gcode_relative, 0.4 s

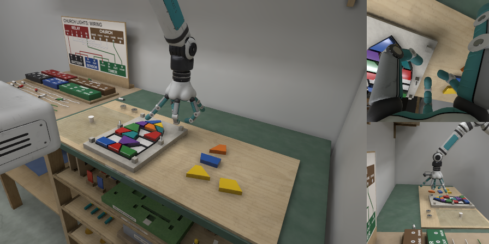R 627 -8 84, 0 0 -100, -53 -85 1, 44, tips 0 -30 132, 112 -37 129, 17 24 133, -18 24 132, -108 -35 134. Base. Camera 20 -423 438, 75 49 -44, 57 -82 5

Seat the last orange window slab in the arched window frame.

G91 G1 X10.7 Y-107.1 Z-2.9 A0.6 B0.3 C17.6 S43.7
